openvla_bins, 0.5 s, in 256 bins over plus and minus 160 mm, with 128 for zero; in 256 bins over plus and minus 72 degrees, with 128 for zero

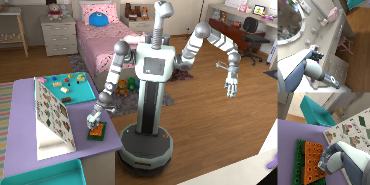R -266 212 1273, -7 85 52, -69 34 -64, 0, tips 14 33 90, 16 43 92, 6 37 62, -8 34 55. L 535 -7 1292, -7 84 53, 12 -52 84, 81, tips 13 10 103, 18 -89 104, 3 -90 105, -11 -90 102. Base. Camera 1688, 6 -84 -53

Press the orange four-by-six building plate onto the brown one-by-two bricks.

128 137 134 128 128 128 0 129 130 126 129 125 126 128 128 125 128 128 125 128 128 128 128 128 128 255 128 128 128 128 128 128 128 128 128 128 128 128 128 128 128
